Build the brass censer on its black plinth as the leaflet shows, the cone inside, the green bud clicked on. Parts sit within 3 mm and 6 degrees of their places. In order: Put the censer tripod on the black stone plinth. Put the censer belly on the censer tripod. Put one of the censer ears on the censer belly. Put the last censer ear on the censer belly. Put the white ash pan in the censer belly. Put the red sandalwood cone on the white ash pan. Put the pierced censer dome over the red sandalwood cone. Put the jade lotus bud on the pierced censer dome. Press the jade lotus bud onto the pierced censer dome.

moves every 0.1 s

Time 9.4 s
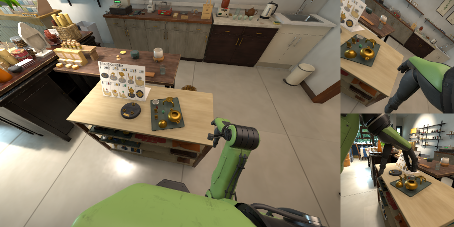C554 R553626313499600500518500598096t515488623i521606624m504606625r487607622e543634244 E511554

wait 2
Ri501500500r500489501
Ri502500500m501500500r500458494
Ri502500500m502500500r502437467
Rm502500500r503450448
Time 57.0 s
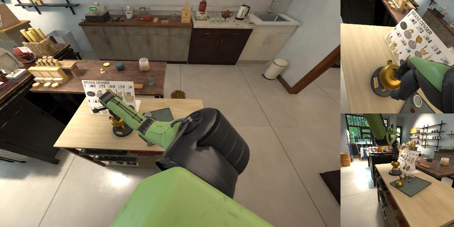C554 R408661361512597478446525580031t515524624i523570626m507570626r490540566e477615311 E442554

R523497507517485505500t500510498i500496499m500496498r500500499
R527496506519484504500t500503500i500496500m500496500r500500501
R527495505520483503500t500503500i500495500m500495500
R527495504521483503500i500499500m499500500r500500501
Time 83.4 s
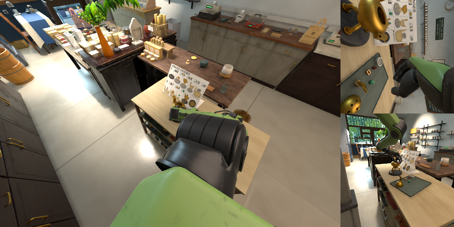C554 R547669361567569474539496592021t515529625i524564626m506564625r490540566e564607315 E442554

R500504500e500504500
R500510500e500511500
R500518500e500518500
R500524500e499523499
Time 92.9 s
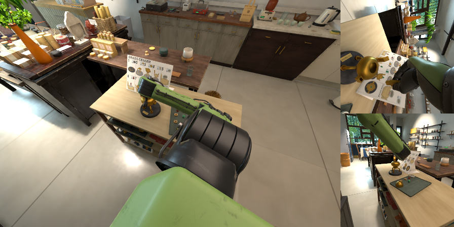C554 R471617388540568561417497556002t515539624i524556626m507557625r490543556e539608330 E442554

hold
R500500500
R500504500e501504500
R500511500e501511500
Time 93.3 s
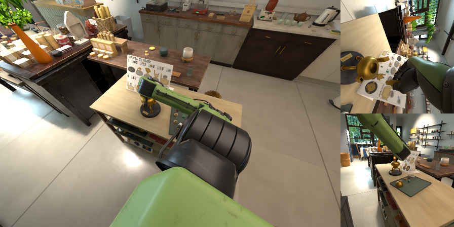C554 R470617388539568561417497556002t515539624i524556626m507557625r490543556e539608330 E442554

R500519499e501518500
R500526499e502522499
R499527500e502524499
R499525500e500524499
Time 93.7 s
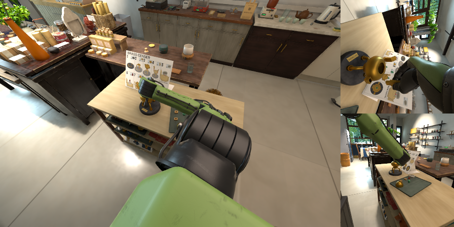C554 R471619388539569561417498556002t515539624i524556626m507557625r490543556e539608329 E442554

R499524499e500524500
R499524499e501523500
R499524499e500523500
R500521500e499523501
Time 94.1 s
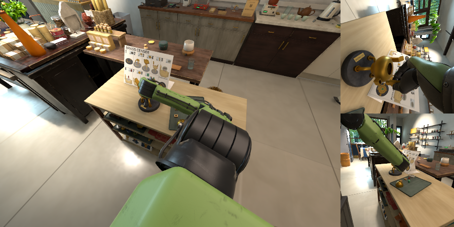C554 R471619388539569561417498556002t515539624i524556626m507557625r490543556e539608329 E442554

R499516500e498521502
R499508499t504524490i498488495e499513501
hold
hold
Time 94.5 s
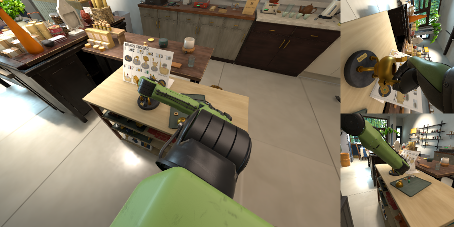C554 R470617388539568561417497556002t515539625i525556626m507557625r490543556e539608330 E442554

hold
hold
hold
R500501501499501499500
R500502502498502498500
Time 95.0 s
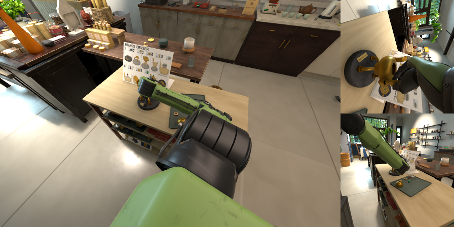C554 R471617388540568561418498557002t515539625i525556626m507557625r490543556e538608330 E442554

R500504502498502499500
R500505501
R501505500
R501505499
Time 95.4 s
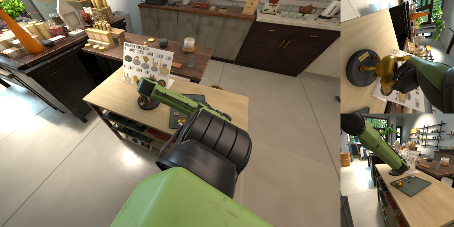C554 R471619388542569559418500558002t515539625i525556626m507557625r490543556e537609329 E442554

R500505500500500500500
R500505500
R500506500500499500500
R500506500
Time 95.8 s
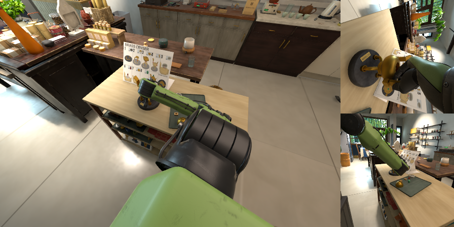C554 R471621388541570559418500558002t515539625i525556626m507557625r490543556e538610329 E442554

R500503500500500500500
hold
hold
R500501500500500500500
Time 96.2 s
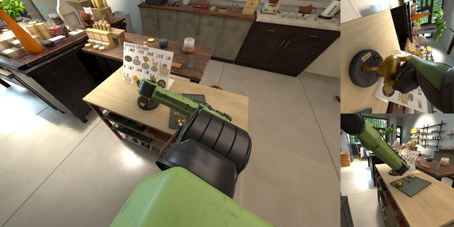C554 R471622388541570559418500557002t515539625i525556626m507557625r490543556e538610329 E442554

R500500500
hold
hold
hold
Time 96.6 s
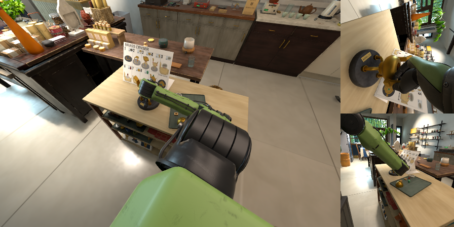C554 R471622388541570559418500557002t515539625i525556626m507557625r490543556e538610329 E442554

hold
R500500500
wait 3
Rt502513496i498493498m499494497
Rt500501500i500499500m500499500
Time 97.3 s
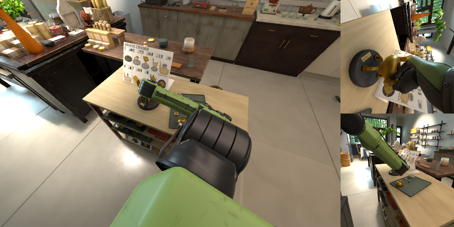C554 R471622388541570559418500557003t515538625i524556626m506557625r490543556e538610329 E442554

Rt500499500i500501500m500501500
Rt500498500i500503500m500503500
Rt500497499i500504499m500504499
Rt500495500i500505500m500505500r500499502
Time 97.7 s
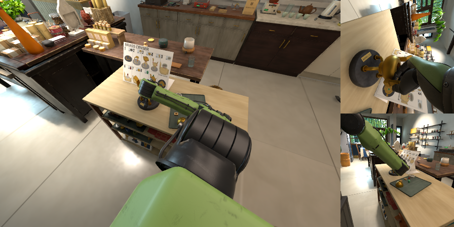C554 R471622388541570559418500557010t515535625i525559625m506560625r490543556e538610329 E442554

Rt500496500i500503500m500502501r500499505
Ri499501500m500500501r500497506
R499498498i499501500m500499500r500498506
R497493493r500499505
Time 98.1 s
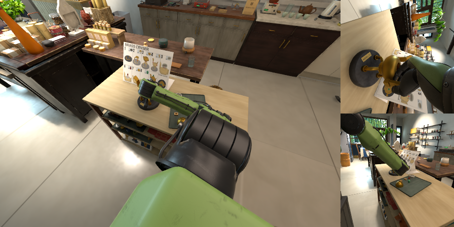C554 R471621388541570559418500557015t515532625i524561625m506561625r490540563e538610328 E442554

R495487488500499500500
R492481485499499500500
R492478487r500500501
R495480493500501500500
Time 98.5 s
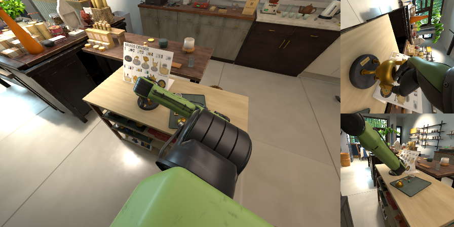C554 R468614383540570559417500556015t515532625i523562625m506561625r490540566e533611329 E442554

R499486498
R500493500
hold
R500500500
hold
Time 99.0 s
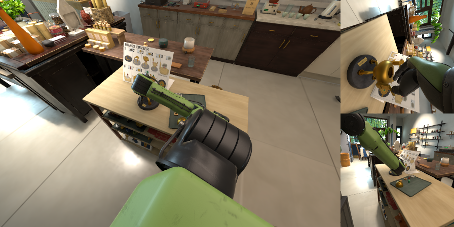C554 R468611382541570558418500557015t515532625i523562625m506561625r490540566e531611330 E442554

hold
hold
R500497500
R500492500e501492500
R500485500e501484500
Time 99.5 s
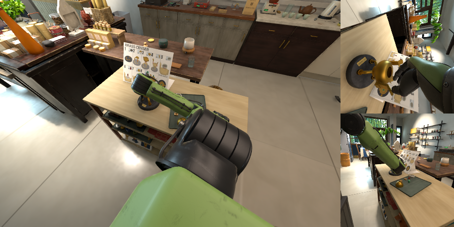C554 R468611382541570558418500557015t515532625i523562625m506561625r490540566e531612330 E442554

R500479500e501478500
R501474499e499477501
R500471499e498476502
R500472500e498476501
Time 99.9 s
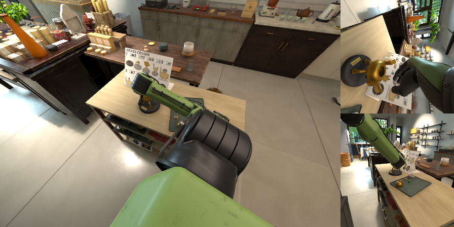C554 R468610382541570559418500557015t515532625i523562625m506561625r490540566e530612330 E442554

R500474500e499476501
R500476500e500476500
R500477500e501477500
R500476500e500476500
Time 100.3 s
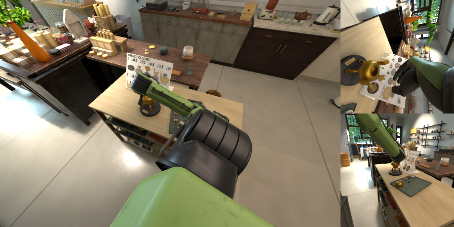C554 R468610382541570559418500557015t515532625i523562625m506561625r490540566e530612330 E442554

R501475500e500476501
R500474500e500476501
R500476500e500476500
R500477500e501477500
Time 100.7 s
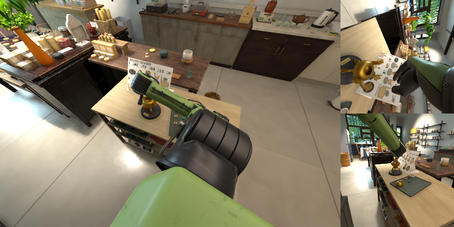C554 R468610382541570559418500557015t515532625i523562625m506561625r490540566e530612330 E442554

R501477500e501476500
R501478500e502477500
R500481500e503478499
R500487500e502484499
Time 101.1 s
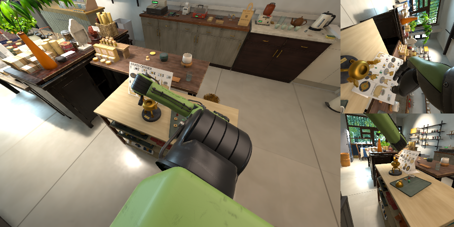C554 R468611382541570559418500557015t515532625i523562625m506561625r490540566e531612330 E442554

hold
hold
hold
hold
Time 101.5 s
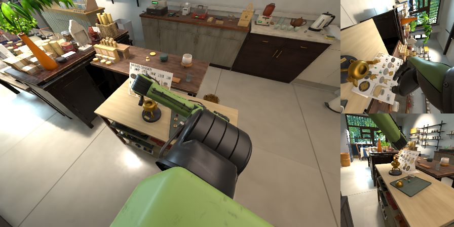C554 R468611382541570558418500557015t515532625i523562625m506561625r490540566e531611330 E442554

hold
R504505504499504502500t500498500i500502500m500503500
R508513509497509505500t500489500i500511500m500511500
R513522514496515507500t500481500i500519500m500519500
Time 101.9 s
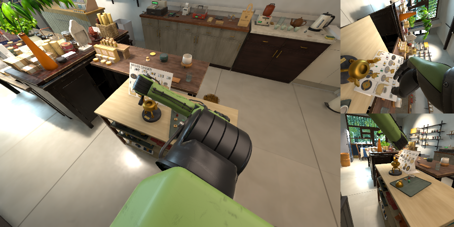C554 R470615385542573553423498564028t515526625i524568625m506568625r490540566e533610330 E442554

R516527517495518509500t501476499i500524500m500522500
R519531518495520511500t500482499i500518500m500518500
R520532518496522511500
R521532518496522511500t500496500
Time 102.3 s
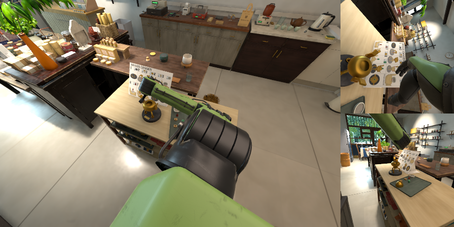C554 R478628391544583535446494584070t515505624i524590626m507589625r490540566e537609330 E442554

R521532517497522511500
R521533517498522511500
R522533516498522511500
R523533516499522511500
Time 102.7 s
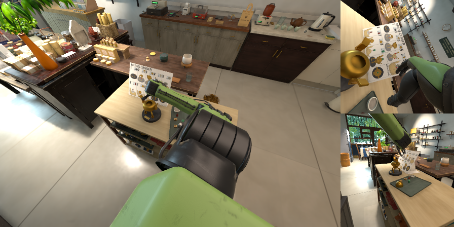C554 R486642397539590518476491597071t515504624i524590626m507590625r490540566e539609329 E442554

R523533515499522510500
R524533514500522510500
R524533513501523510500
R525533512501523510500
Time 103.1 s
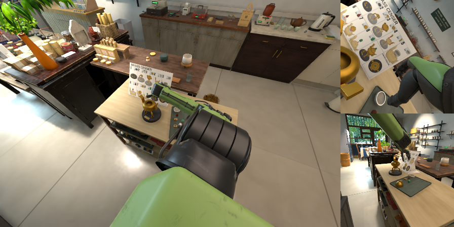C554 R495655402531595508505490599071t515504624i524590626m507590625r490540566e539609329 E442554

R525533511502523510500
R525533509502522510500
R525532508503522510500
R525533507503523510500
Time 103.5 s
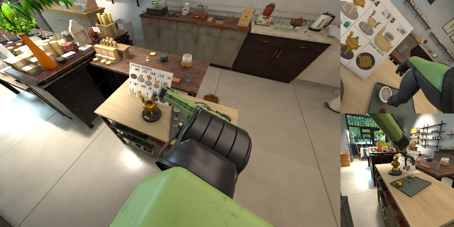C554 R504669406518598503538490592071t515504624i524590626m507590625r490540566e537611328 E442554

R525533505503522509500
R523533503503519509500
R519531502503516508500
R512527500501509506500
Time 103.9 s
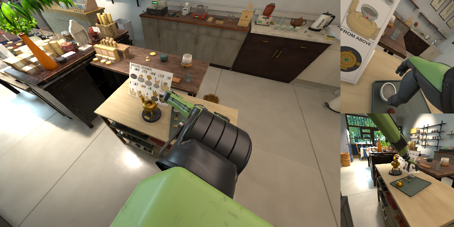C554 R514685408505600503565494576071t515504624i524590626m507590625r490540566e533612327 E442554

R505521499499502503500
R502511499
hold
hold
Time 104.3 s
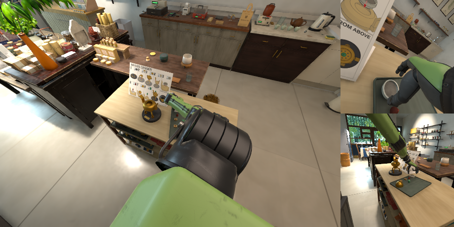C554 R514689408504600502564496576071t515504624i524590626m507590625r490540566e531613327 E442554

hold
R500500500
hold
R499504499500500501500
R499509498500499502500
